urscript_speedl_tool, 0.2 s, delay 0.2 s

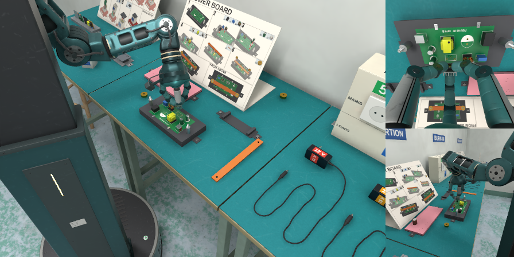R -62 675 795, 5 100 2, -19 -1 98, 10, tips 0 -12 152, 11 6 151, -12 7 153. Base. Camera 754, -1 71 71, 100 2 0

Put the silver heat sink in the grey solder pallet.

speedl(in_tool([-0.001, 0.000, 0.003, 0.00, 0.00, 0.00]), a=5)
rq_move(255)
set_thumb([0.000, -0.014, 0.005])
set_index([0.015, 0.010, 0.010])
set_middle([-0.015, 0.010, 0.010])
set_base([0.000, 0.000, 0.00])
